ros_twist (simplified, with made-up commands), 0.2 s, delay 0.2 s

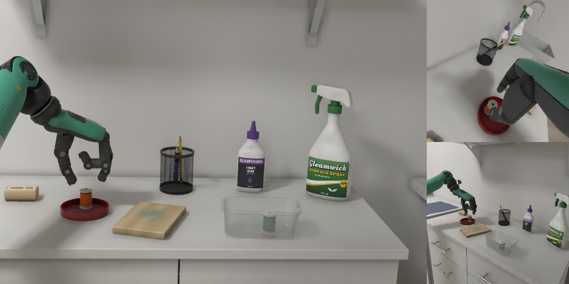R 657 -203 929, 17 -3 -98, 17 -98 6, 26, tips 21 26 153, 22 91 155, 9 55 92. Camera -689 -360 1355, 97 -8 -25, -7 -100 4

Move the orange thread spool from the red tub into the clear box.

twist: {linear: {x: 0.000, y: 0.000, z: 0.000}, angular: {x: 0.00, y: 0.00, z: 0.00}}
gripper: {position: 0.027}
thumb: {thumb_x: 0.000, thumb_y: 0.000, thumb_z: 0.000}
index: {index_x: 0.000, index_y: 0.000, index_z: 0.000}
middle: {middle_x: 0.000, middle_y: 0.000, middle_z: 0.000}
